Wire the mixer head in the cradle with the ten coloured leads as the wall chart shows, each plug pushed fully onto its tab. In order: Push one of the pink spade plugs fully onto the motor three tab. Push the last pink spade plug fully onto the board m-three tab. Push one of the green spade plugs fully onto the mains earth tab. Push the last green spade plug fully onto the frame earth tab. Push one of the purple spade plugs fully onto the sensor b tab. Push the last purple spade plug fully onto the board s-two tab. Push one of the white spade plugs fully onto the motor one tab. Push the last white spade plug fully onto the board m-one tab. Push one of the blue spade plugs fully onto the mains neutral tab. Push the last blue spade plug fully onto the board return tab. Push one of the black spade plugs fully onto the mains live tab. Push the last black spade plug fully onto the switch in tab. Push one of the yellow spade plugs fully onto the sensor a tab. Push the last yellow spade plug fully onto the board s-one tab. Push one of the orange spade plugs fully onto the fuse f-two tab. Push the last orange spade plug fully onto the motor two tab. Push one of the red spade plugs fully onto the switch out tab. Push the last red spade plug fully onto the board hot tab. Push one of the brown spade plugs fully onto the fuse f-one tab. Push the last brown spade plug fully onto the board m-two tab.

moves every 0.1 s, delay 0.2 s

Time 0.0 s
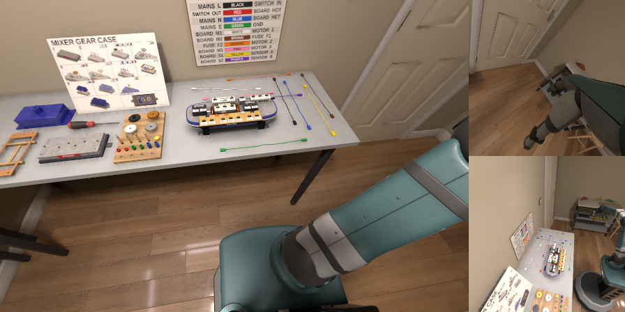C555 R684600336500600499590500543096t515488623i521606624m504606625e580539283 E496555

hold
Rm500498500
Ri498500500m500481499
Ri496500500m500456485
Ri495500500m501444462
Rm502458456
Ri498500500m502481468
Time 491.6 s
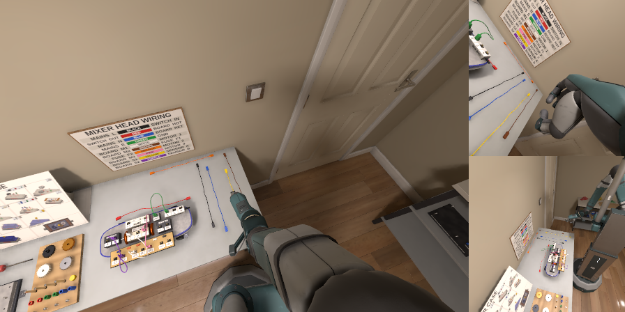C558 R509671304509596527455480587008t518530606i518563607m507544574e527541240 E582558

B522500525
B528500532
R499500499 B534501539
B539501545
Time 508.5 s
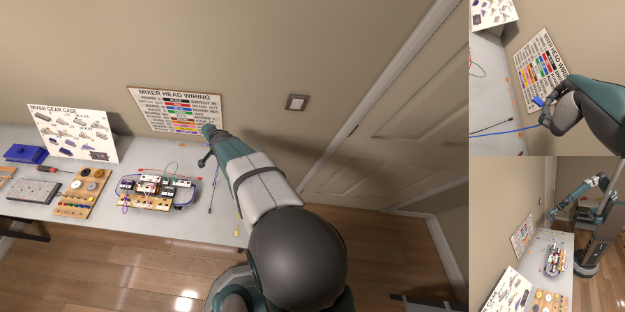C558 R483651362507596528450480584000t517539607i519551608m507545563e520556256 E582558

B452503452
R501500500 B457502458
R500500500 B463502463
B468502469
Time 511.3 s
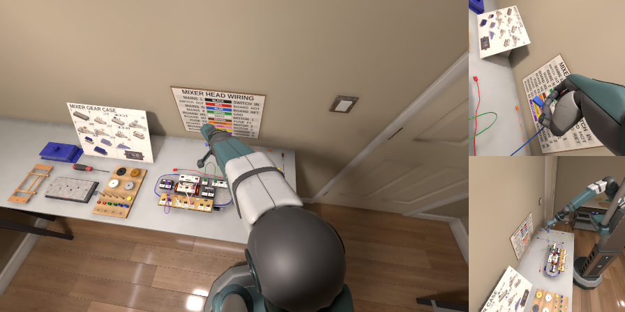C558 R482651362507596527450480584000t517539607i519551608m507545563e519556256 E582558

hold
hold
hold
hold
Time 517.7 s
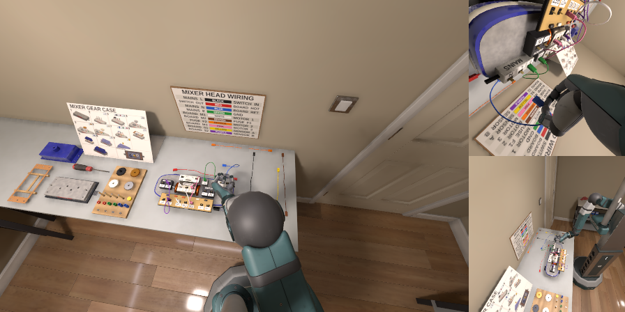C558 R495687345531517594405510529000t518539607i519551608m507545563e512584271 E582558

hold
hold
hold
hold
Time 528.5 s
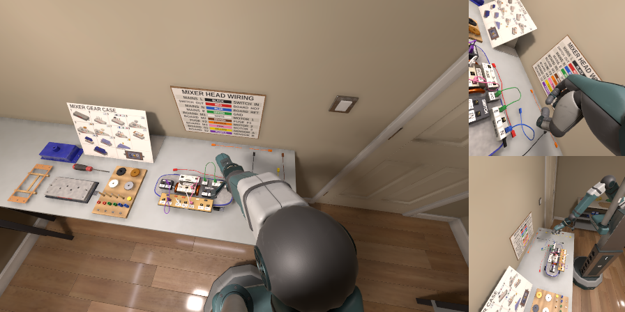C558 R493673344501598521464481591001t518535605i518559606m506543574e522557257 E582558

R505516528490523518500t500497502i499504502m500500501
R505519529490524518500i499503502
R506527530491524517500
R505535529492522516500
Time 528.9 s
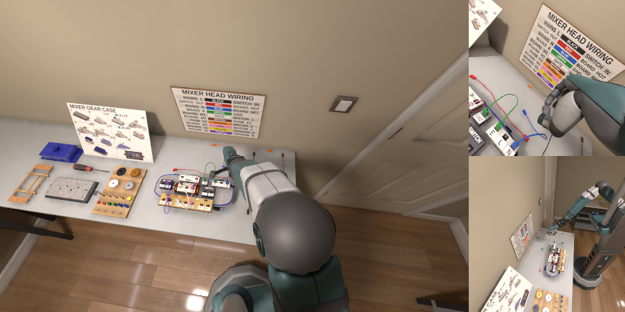C558 R494679355481598509498491600000t518538604i519555605m506543573e522566264 E582558

R504543525494517512500
R504548519497511507500
R503547513499506503500
R502542510500502501500
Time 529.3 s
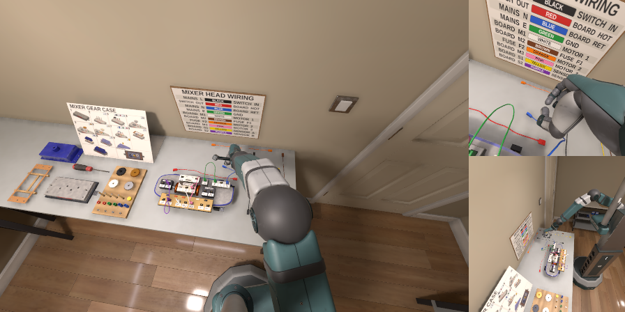C558 R495693367462592505529507595001t518535606i518559608m506543574e523583273 E582558

R502534507
R502528505501500500500
R501521503
R501514502
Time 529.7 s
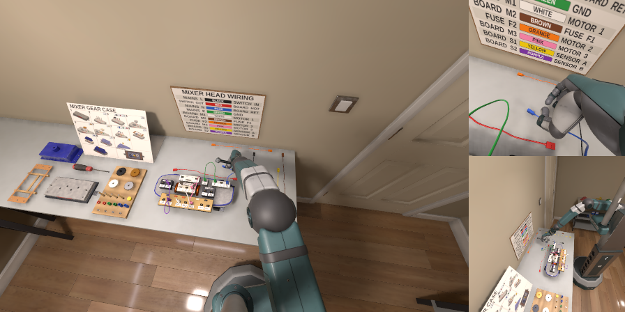C558 R495711371459591506534510594001t518535606i518559608m506543574e523600278 E582558

R501507501
hold
hold
R500499500
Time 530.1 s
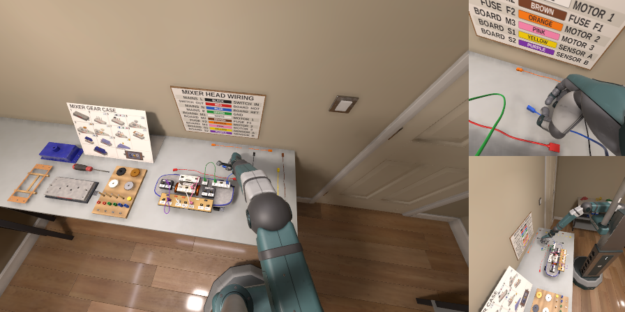C558 R496718373459591506534509594001t518535606i518559608m506543574e523607279 E582558

R499500501
R498506502502498499500
R497513504503496498500
R495520505504495497500
R494523506504494496500
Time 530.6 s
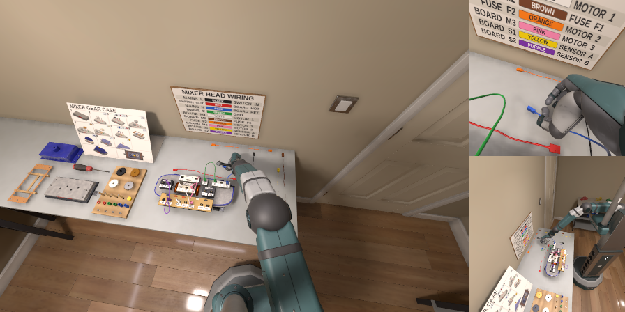C558 R495719373460591507533508594001t518535606i518559608m506543574e523609279 E582558

R496522504504495497500
R498519503
R499515501
R500511500
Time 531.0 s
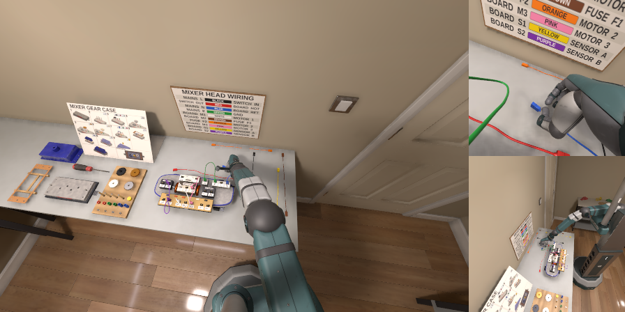C558 R493728375463593509526501597001t518535606i518559608m506543574e522620279 E582558

hold
R501501500
hold
hold
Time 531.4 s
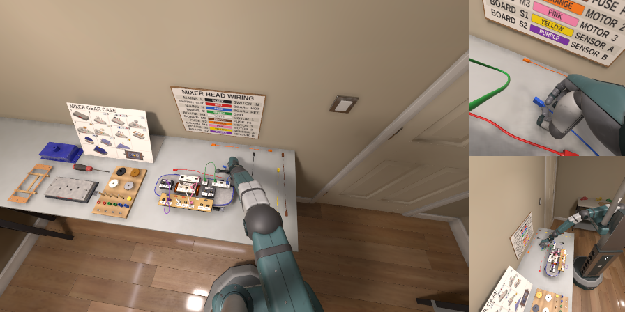C558 R493733376463593509526500597001t518535606i518559608m506543574e522626278 E582558

R499500500
Rt500505500i501495500
R499500500
Ri501495500
Rt499503500i500495499
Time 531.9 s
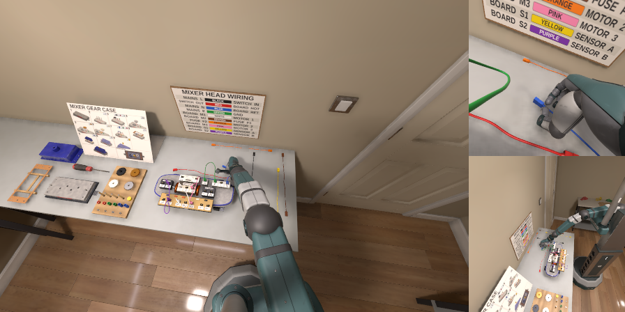C558 R493733376463593509526500597000t518536606i518558608m506543574e522627278 E582558

Rt500502498i500495497
Rt502514491i503485490m500500497
Rt504523483i506477482
Rt504523482i505479482m500500497
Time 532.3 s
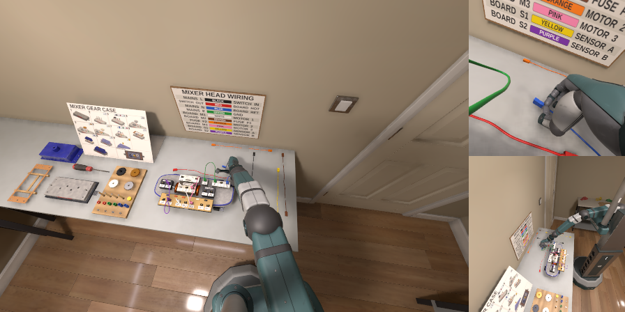C558 R493733376463593509526500597000t517539607i519554609m506543574e522627278 E582558

Rt503520487i504481486m500500497
Rt502516490i503485490m500500497
Rt502512493i503488492m500500497
Ri502488493m500500497
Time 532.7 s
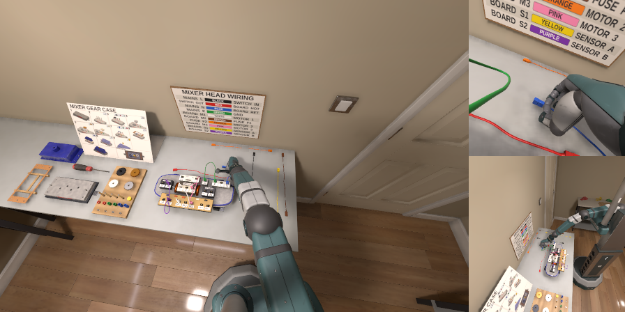C558 R493733376463593509526500597000t518541605i520551607m507543571e522627278 E582558

Rt502512493m500500497
Rm500500497
R500496500i502488492m500500497
R500490500
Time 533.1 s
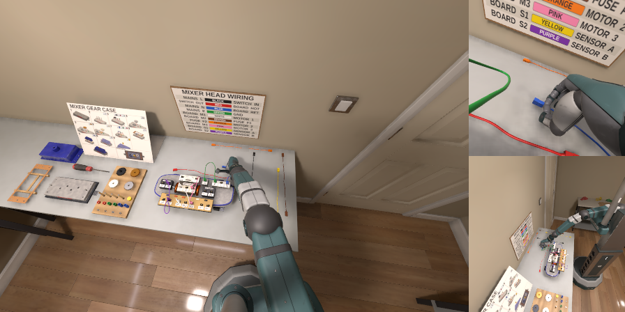C558 R493733376463593509526500597000t518541605i519551608m507544567e522627278 E582558

R501483499m500501498
R502477499
R503474499m500501499
R503474498
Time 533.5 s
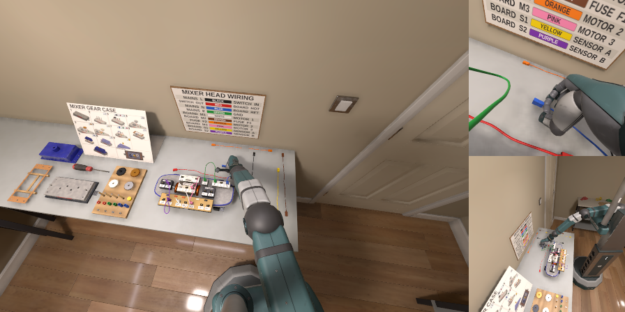C558 R493729376463593509526500597000t518541606i520551608m507544564e522622279 E582558

R504477498
R504481498500500500500
R503485498
R502488499
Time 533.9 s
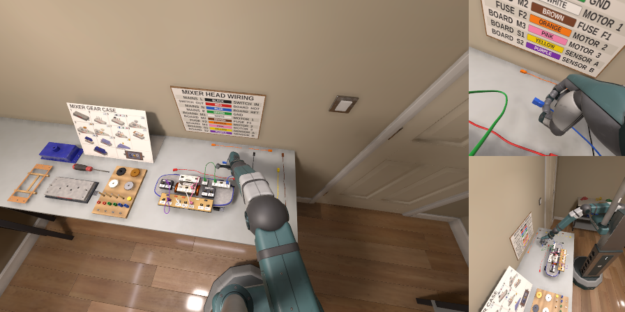C558 R495719375464593510526500597000t518541606i520551608m507545563e522610279 E582558

R501492499
R501496499
hold
hold
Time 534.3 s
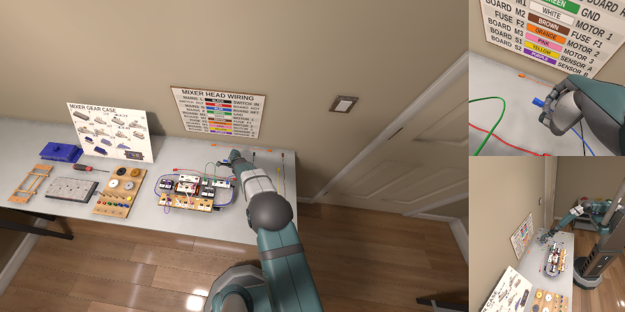C558 R496714375464593510526500597000t518541606i520551608m507545563e523605279 E582558

R499500500500500500500
R499496499
R500487498
R500476496
R499466494
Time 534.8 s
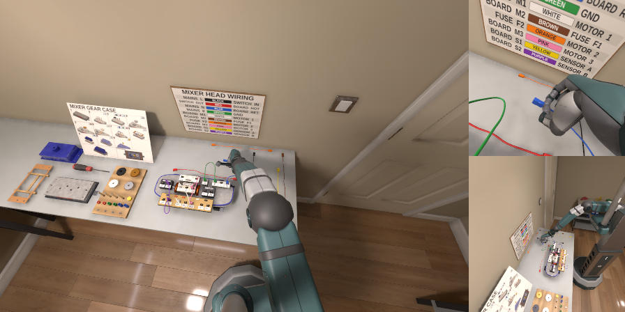C558 R496713375464593510526500597000t518541606i520551608m507545563e523604279 E582558

R499457493500499499500
R500451492501497498500t502514491i502487490
R504451490504494495500t502517489i503484488
R508457487507488489500t503519487i504482486
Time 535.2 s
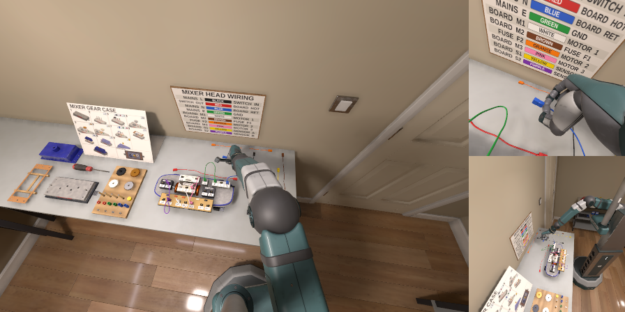C558 R496697372464593510525499597000t518541606i520551608m507545563e523586275 E582558

R512469487510483484500t504521485i505480484
R514482488512482481500t504524482i505478481
R514492489513482480500
R515497490513483479500
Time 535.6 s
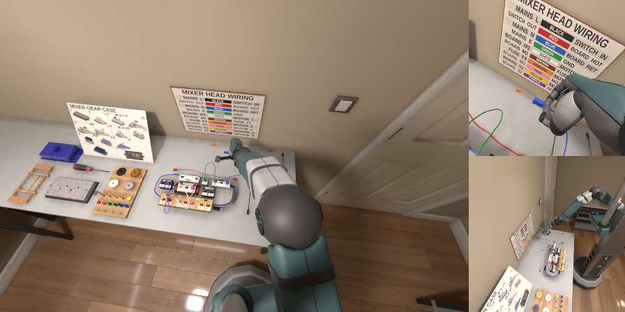C558 R499682368476596515509487599000t517541606i519551608m507545563e525574270 E582558

R515499490513484479500i506478480
R515500489513484478500t504521485i505480484m500501499
R515500489513485477500t503517488i504483487m500501498
R515500490512486478500t502513491i503487490
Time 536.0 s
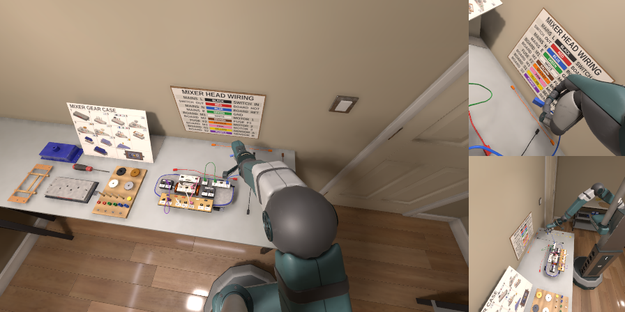C558 R507679364500595531477470593000t517542606i519551608m507545563e527569267 E582558

R514500491511488479500t502513492i503487491
R513500492511490480500m500500501
R511500493509492483500
R510501494507494486500
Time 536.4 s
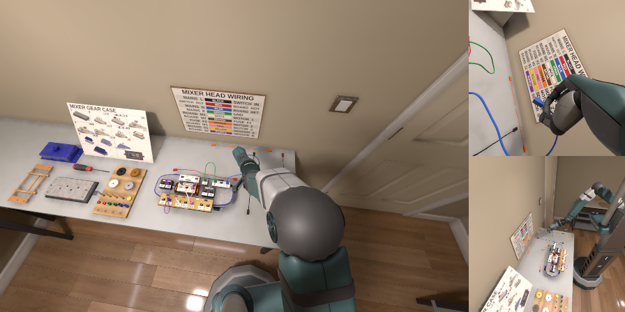C558 R513679361521584549449466579000t517542606i519551608m507546561e528568267 E582558

R508501495506495489500
R506500496504497492500
R504500498503498495500
hold
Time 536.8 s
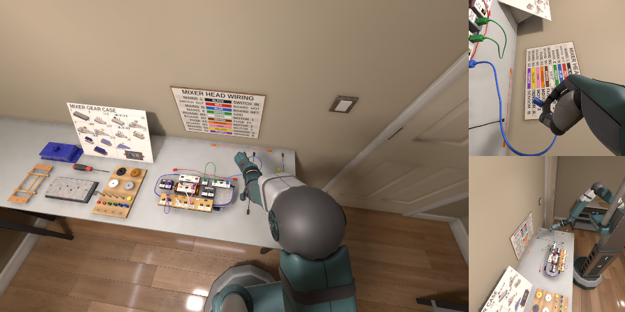C558 R518678358533572562434470569000t517542606i519551608m507546562e529568267 E582558

R500500500500500499500
hold
hold
B499500500
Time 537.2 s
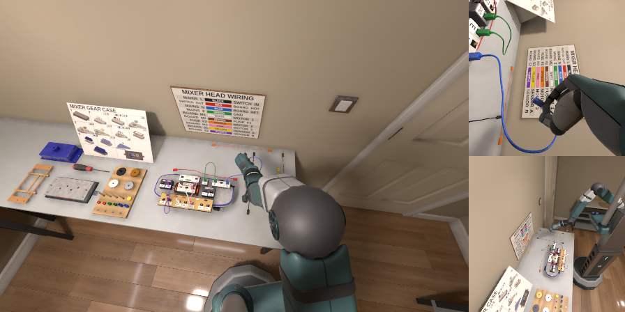C558 R519678358535569564431472567000t517542606i519551608m507546562e529569267 E582558

B495500497
B488500494
B481500490
B475500487
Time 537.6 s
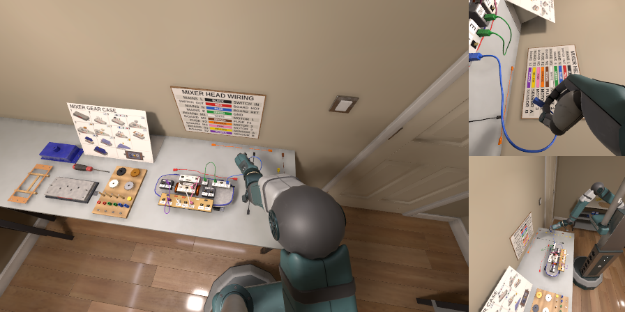C558 R519678358535569564432472567000t517542606i519551608m507546562e528569267 E582558

B469500483
B463501480
R500500499 B457501477
B451501476
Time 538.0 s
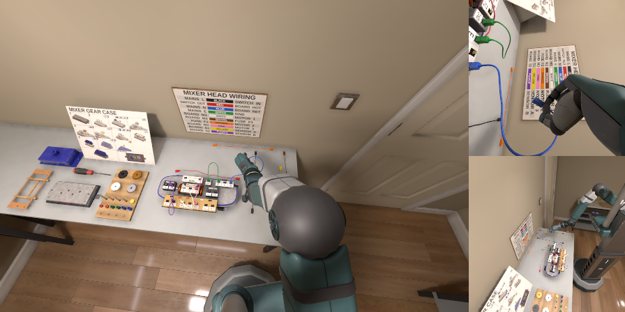C558 R519678358535569564432472567000t517542606i519551608m507546562e528569267 E582558

B446501474
R500499500 B442502470
B438502468
B435502468
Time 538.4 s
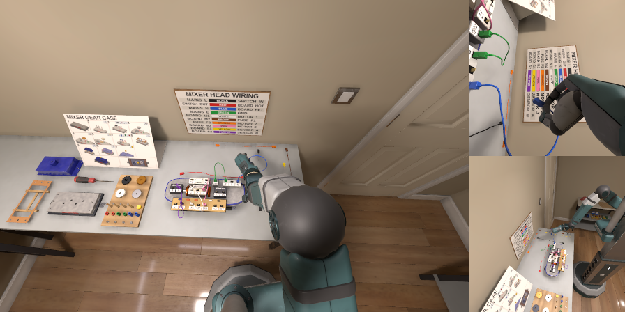C558 R519678358535569564432472567000t517542606i519551608m507546562e529569268 E582558

B432502466
B430502464
B427503463
B426503462
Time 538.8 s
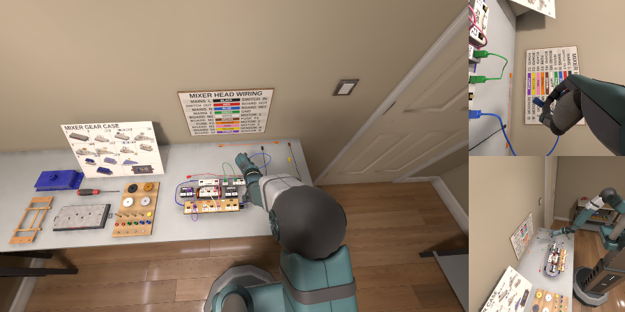C558 R519678358535569564432472567000t517542606i519551608m507546562e526568267 E582558

R500500500 B426503463
B426503464
B426503463
B427503464
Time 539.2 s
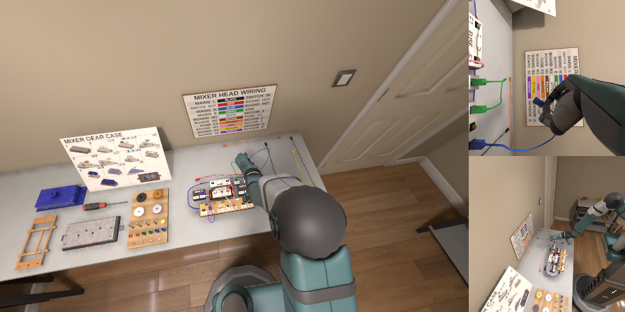C558 R519678358535569564432472567000t517542606i519551608m507546562e529569268 E582558

B429502465
B432502467
B434502467
B438502468
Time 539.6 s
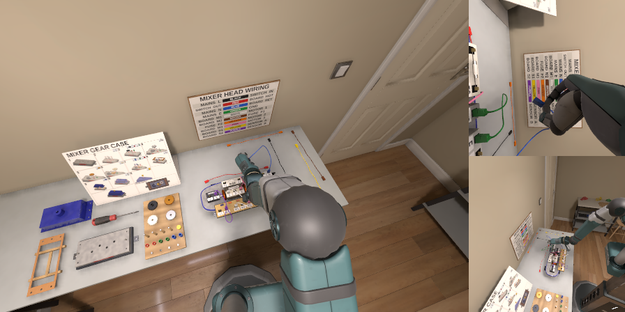C558 R519678358535569564432472567000t517542606i519551608m507546562e529569268 E582558

B442502470
B447502473
B451502476
R500500500 B457501480
